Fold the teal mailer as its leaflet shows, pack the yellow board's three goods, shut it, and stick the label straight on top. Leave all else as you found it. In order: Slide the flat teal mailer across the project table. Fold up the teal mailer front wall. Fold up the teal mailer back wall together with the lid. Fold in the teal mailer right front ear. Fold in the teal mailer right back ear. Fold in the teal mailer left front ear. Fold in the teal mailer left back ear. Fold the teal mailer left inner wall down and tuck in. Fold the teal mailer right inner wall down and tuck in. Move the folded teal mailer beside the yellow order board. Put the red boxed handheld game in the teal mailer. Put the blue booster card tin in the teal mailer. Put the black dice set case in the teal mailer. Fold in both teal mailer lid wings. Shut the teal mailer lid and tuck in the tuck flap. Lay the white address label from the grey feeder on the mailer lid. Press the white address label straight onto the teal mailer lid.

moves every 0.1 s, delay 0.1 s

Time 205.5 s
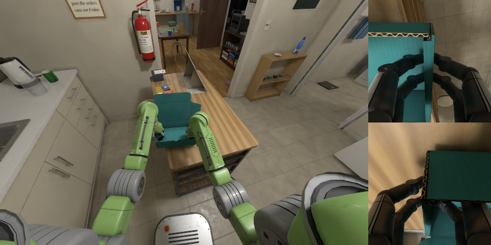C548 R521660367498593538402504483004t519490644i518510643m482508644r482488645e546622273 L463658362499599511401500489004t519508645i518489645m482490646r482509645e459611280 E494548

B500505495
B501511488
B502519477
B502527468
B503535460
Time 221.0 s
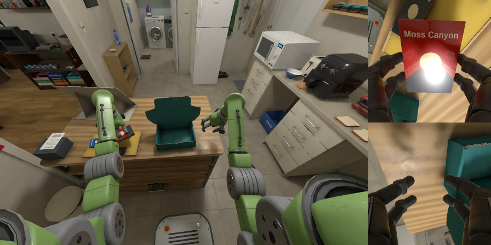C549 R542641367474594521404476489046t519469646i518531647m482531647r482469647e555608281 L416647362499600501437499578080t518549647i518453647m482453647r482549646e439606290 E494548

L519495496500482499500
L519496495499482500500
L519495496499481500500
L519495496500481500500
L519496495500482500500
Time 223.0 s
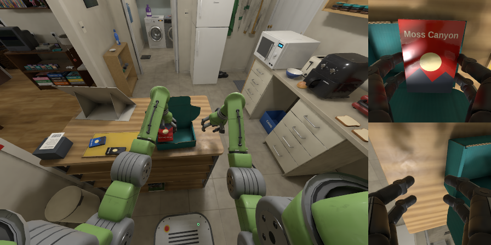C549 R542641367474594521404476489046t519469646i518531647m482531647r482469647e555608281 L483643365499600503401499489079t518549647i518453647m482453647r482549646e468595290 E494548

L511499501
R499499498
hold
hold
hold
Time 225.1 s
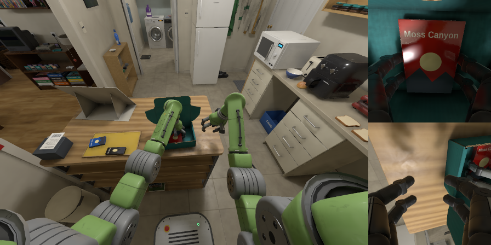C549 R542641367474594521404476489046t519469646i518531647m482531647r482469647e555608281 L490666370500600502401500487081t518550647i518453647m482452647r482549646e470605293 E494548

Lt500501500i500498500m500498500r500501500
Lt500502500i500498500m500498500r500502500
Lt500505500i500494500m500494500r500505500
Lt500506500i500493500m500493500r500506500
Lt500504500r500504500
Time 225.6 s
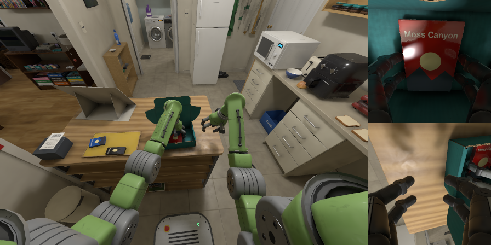C549 R542641367474594521404476489046t519469646i518531647m482531647r482469647e555608281 L490666370500600503401500487093t518555647i518446647m482446647r482555646e470605294 E494548

hold
hold
hold
L499497499
L499482499
L499466498
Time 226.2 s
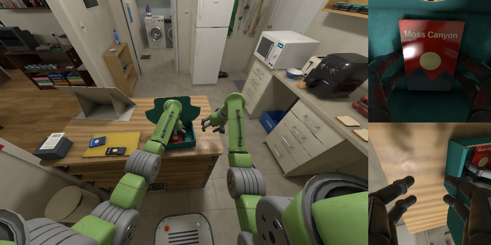C549 R542641367474594521404476489046t519469646i518531647m482531647r482469647e555608281 L490663370500600503401500487097t518557647i518444647m482444647r482556646e470603293 E494548

L498459498
L495462497t500495500i500502500m500502500r500497500
L483469496499502500500t500493500i500508500m500507500r500495500
L470479493499505500500i500510500m500510500r500495500
L457489490499507500500t500498500i500504500m500504500r500495500
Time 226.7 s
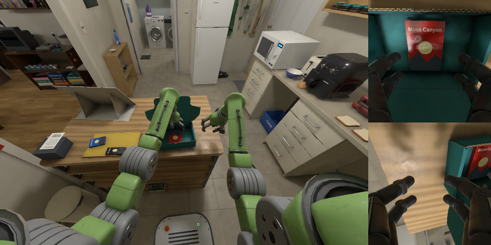C549 R542641367474594521404476489046t519469646i518531647m482531647r482469647e555608281 L484646369500600503400500491085t518551647i518450647m482449647r482552646e467596292 E494548

L448495489499508500500i500504500m500504500r500495500
L444498488499509500500t500499500m500503500r500495500
L444499487499509501500t500498500
L444499487499509501500t500496500
L444499488499509501500t500497500i500505500m500504500r500495500
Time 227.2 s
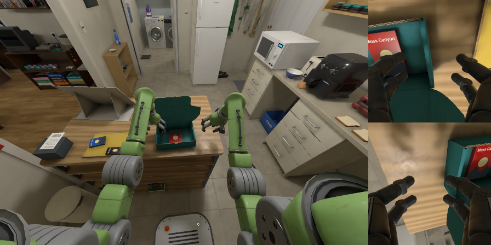C548 R542641367474594521404476489046t519469646i518531647m482531647r482469647e555608281 L456645363501600502400500507079t518548647i518454647m482454647r482546646e456599286 E494548

L445499488499509501500t500493500i500512499m500511499r500488500
L446498488499509501500t500501500i500501500m500501500r500499500
L447499489499511501500t500501500i500496500m500496500r500504500
L450501492499513500500t500502500i500493500m500494500
L454502495499515501500
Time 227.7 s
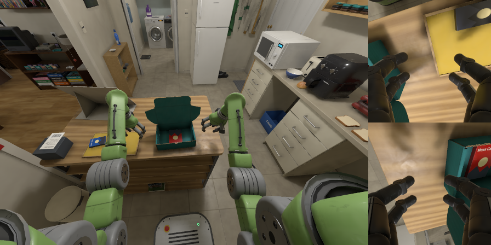C548 R542641367474594521404476489046t519469646i518531647m482531647r482469647e555608281 L427645357501600500403501526075t518546647i518456647m482455647r482544646e445600284 E494548

L458503498500517501500
L460504499500519501500
L461504500500519501500
L461505499501519501500
L460504499501519501500
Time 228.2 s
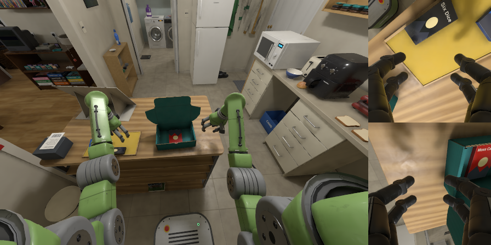C549 R542641367474594521404476489046t519469646i518531647m482531647r482469647e555608281 L406647357501600500418501557076t518546647i518454646m482454647r482546646e435602288 E494548

L460504499501519501500
L460504500501520501500
L461505500500520501500
L461504500500519501500
L460504500501519501500
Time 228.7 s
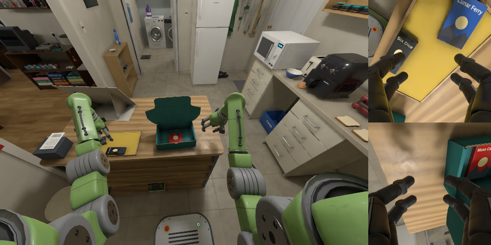C549 R542641367474594521404476489046t519469646i518531647m482531647r482469647e556608281 L384650357501600499443501582076t518546647i518454646m482454647r482546646e423602292 E494548

L461504500501519501500
L461503500501519501500
L463503500501518501500
L477501500501512501500
hold
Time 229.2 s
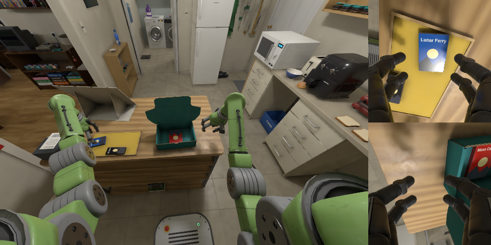C549 R542641367474594521404476489046t519469646i518531647m482531647r482469647e556608281 L366652357501600499471501596076t518546647i518454646m482454647r482546646e412597296 E494548

hold
L503499499
hold
hold
L502499500
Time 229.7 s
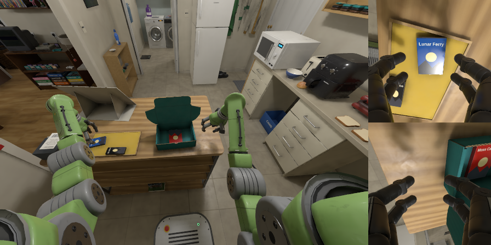C549 R542641367474594521404476489046t519469646i518531647m482531647r482469647e556608281 L365652357500600500471500596076t518546647i518454646m482454647r482546646e412598296 E494548

L503499500
hold
hold
hold
L501509499
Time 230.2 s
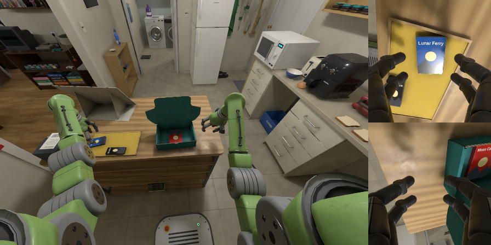C549 R542641367474594521404476489046t519469646i518531647m482531647r482469647e556608281 L366652357500600500471500596076t518546647i518454646m482454647r482546646e412598296 E494548

L502520500
L502526500
L502524500
L501520499
L501514499
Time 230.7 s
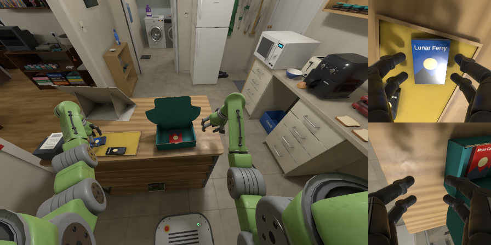C549 R542641367474594521404476489046t519469646i518531647m482531647r482469647e556608281 L366664358500600499471501596076t518546647i518454646m482454647r482546646e413602296 E494548

L501507499
hold
hold
Lt500497500i500503500m500503500r500497500
Lt500495500i500505500m500505500r500495500
Lt500495500
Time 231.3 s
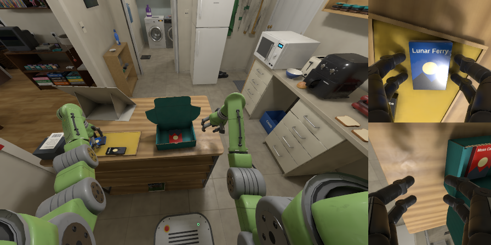C548 R542641367474594521404476489046t519469646i518531647m482531647r482469647e555608281 L366666358500600500471500596072t518544647i518455646m482454646r482545646e412603296 E494548

Lt500495500i500505500m500505500r500495500
Lt500495500i500505500m500505500r500495500
Lt500495500i500505500m500505500r500495500
Lt500495500i500505500m500505500r500495500
Lt500495500i500505500m500505500r500495500
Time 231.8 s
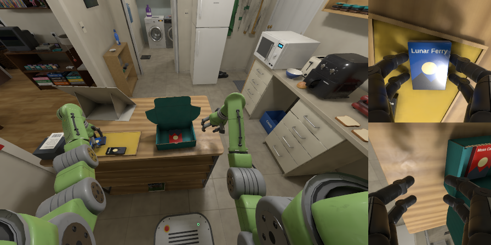C548 R542641367474594521404476489046t519469646i518531647m482531647r482469647e555608281 L366666358500600500471500596061t518537647i518460646m482459646r482541646e412603296 E494548

Lt500499500i500505500m500505500r500495500
Li500501500m500505500r500495500
Lm500505500r500495500
Lr500495500
Lm500505500r500495500
Lm500501500
Lr500495500
Lt500496499i500506500m500506500
Lt500490498i500514498m500514498r500487498
Lt500485497i500522496m500522496r500479496
L501500498i500522496m500522496r500479495
L501497498
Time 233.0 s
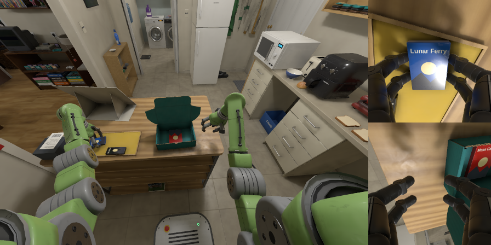C548 R542641367474594521404476489046t519469646i518531647m482531647r482469647e556608281 L366666358500600500471500596057t518535646i518462646m482463646r482535646e412603296 E494548

L501491498i500520497
L502476499t500485497
L504465499500499500500
L509464499500496500500
L516471498500493500500
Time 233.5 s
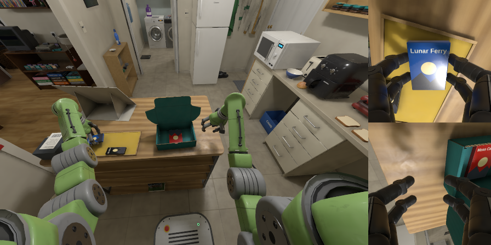C549 R542641367474594521404476489046t519469646i518531647m482531647r482469647e556608281 L368654358500600500469500595057t518534646i518462646m482463646r482535646e414600296 E494548

L525480498500488500500
L532488498500484499500
L537493498499482499500
L539494498499481499500
L540495498499481499500
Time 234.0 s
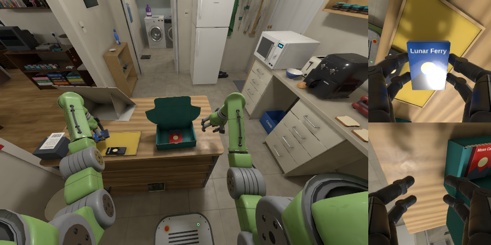C549 R542641367474594521404476489046t519469646i518531647m482531647r482469647e556608281 L384648358500600501444499583056t518534646i518462646m482463646r482535646e423602292 E494548

L539495498500481499500
L539495499500481499500
L539495498499480499500
L539495498499480499500
L539495498499481499500
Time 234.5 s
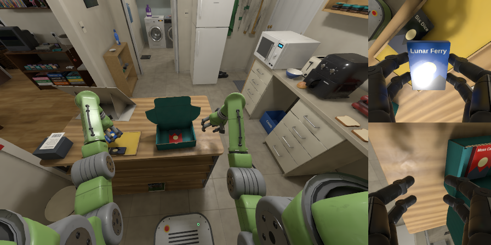C548 R542641367474594521404476489046t519469646i518531647m482531647r482469647e555608281 L403646357500600501419499558056t518534646i518462646m482463646r482535646e434601288 E494548

L539495499500481499500
L539496499500481500500
L538496498499481500500
L539495498499481499500
L539495499500481499500
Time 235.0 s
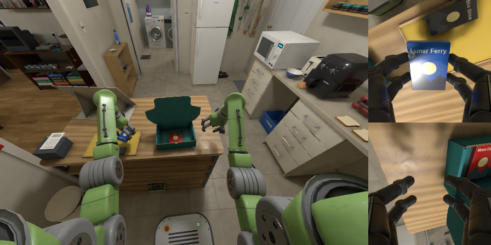C548 R542641367474594521404476489046t519469646i518531647m482531647r482469647e555608281 L423644357499600500404499527056t518534646i518462646m482463646r482535646e443599284 E494548

L539495499500482499500
L542497500500485499500
L546497502500488499500
L550499505501491499500
L552500507501493499500
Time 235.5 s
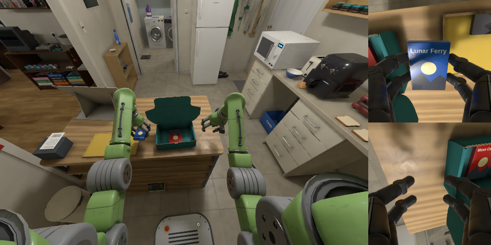C548 R542641367474594521404476489046t519469646i518531647m482531647r482469647e555608281 L447642359500600501400500501056t518534646i518462646m482463646r482535646e452596283 E494548

L553500508501494500500
L554499508501495500500
L554500507501496499500
L554500507501495499500
L554500507502495499500
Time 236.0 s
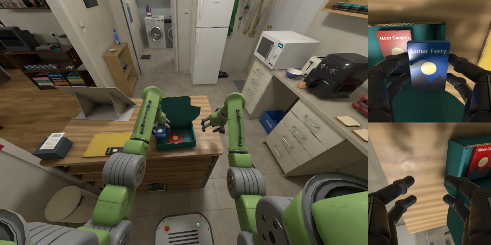C549 R542641367474594521404476489046t519469646i518531647m482531647r482469647e555608281 L475643364499600502400499491056t518534646i518462646m482463646r482535646e463593287 E494548

L551500507502496499500
L531500504
L511499501501499500500
hold
hold
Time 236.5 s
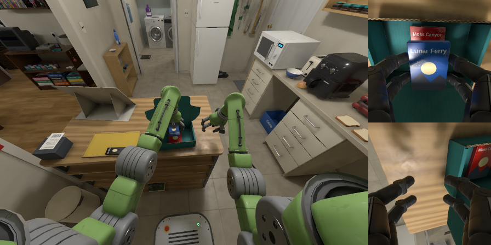C549 R542641367474594521404476489046t519469646i518531647m482531647r482469647e555608281 L489643366499600504401499487056t518534646i518462646m482463646r482535646e469591290 E494548

L498499498500500499500
hold
L501505501499500499500
Re500499501 L506514506497500499500e504507514
L506522507497500500500
